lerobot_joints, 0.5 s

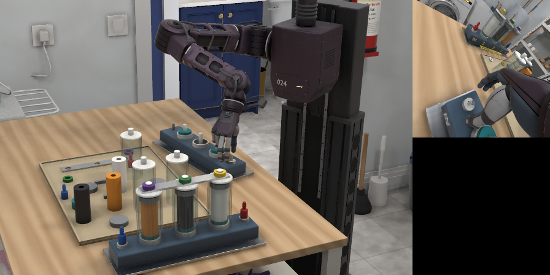R joints 102 28 -114 126 49 -69 97, 446 -3 72, 0 0 -100, 97 24 0, 57, tips 13 4 105, 21 72 106, 5 75 105, -8 35 50, -18 34 46. Torso joints 664. Base. Camera 1896 990 847, -74 -55 -38, -60 80 1
{"j1.pos": 102.4, "j2.pos": 27.8, "j3.pos": -113.9, "j4.pos": 125.8, "j5.pos": 48.8, "j6.pos": -68.6, "j7.pos": 96.7, "grip.pos": 71, "thumb_x.pos": 12.8, "thumb_y.pos": 3.8, "thumb_z.pos": 104.6, "index_x.pos": 20.6, "index_y.pos": 71.8, "index_z.pos": 105.8, "middle_x.pos": 5.1, "middle_y.pos": 75.3, "middle_z.pos": 105.3, "ring_x.pos": -8.0, "ring_y.pos": 35.0, "ring_z.pos": 50.2, "little_x.pos": -18.1, "little_y.pos": 33.9, "little_z.pos": 45.6, "t1.pos": 663.7, "forward.pos": 0.0, "left.pos": 0.0, "turn_left.pos": 0.0}

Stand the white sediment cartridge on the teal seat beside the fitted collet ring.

{"j1.pos": 106.3, "j2.pos": 34.8, "j3.pos": -114.6, "j4.pos": 109.0, "j5.pos": 59.9, "j6.pos": -57.2, "j7.pos": 76.7, "grip.pos": 76, "thumb_x.pos": 12.3, "thumb_y.pos": 2.5, "thumb_z.pos": 104.0, "index_x.pos": 19.6, "index_y.pos": 75.7, "index_z.pos": 105.5, "middle_x.pos": 5.1, "middle_y.pos": 76.8, "middle_z.pos": 104.9, "ring_x.pos": -8.0, "ring_y.pos": 33.6, "ring_z.pos": 55.1, "little_x.pos": -17.4, "little_y.pos": 32.9, "little_z.pos": 49.3, "t1.pos": 664.6, "forward.pos": 0.0, "left.pos": 0.0, "turn_left.pos": 0.0}
